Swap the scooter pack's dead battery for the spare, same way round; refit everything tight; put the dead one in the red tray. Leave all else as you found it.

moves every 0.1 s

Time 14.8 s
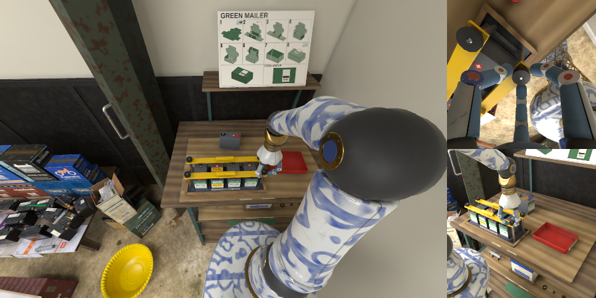C548 R542644346500600500527500404028t500479647i519511647m480511646e541537277

R500500500500492500500t500505500i495497500m504498500
R500500500500473500500t500501500i499500500m502499500
R500500500500452500500t500505498i495497498m505497498
R500500500500441501500t500509496i491494495m510495495
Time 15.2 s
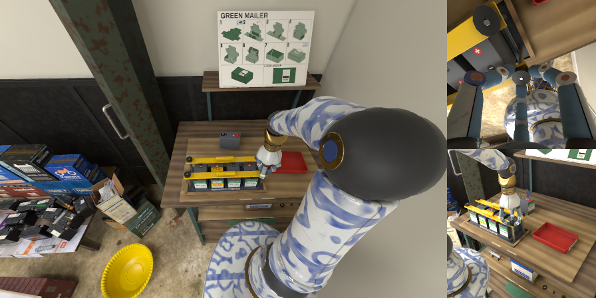C548 R542644346500600500568500427023t500481647i516511647m482510646e541537277

R500499500500439501500t500512494i486490492m514493493
R500499500500438500500t500513494i485489491m515492492
R500499500500438500500t500514493i485488490
R500499500500438500500m515491492
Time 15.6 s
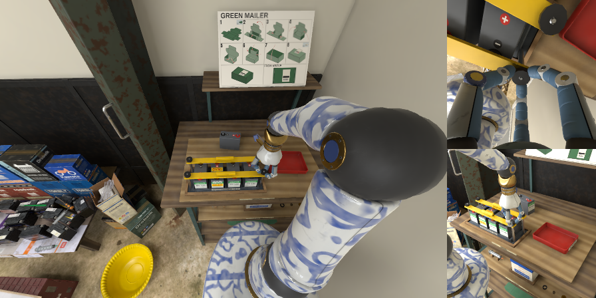C548 R542644346500600500600500507021t500482646i515510646m484510646e542537277

R500499500500438501500i486488491
R500499499499438501500
R500499499499438500500
R500499500500439500500
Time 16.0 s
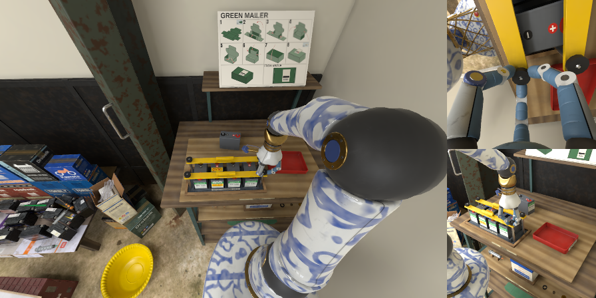C548 R542644346500600500557500582021t500482646i515510646m484510646e542537277

R500499500500439501500
R501499500500438501500
R501499500500438500500
R500499500500438500500
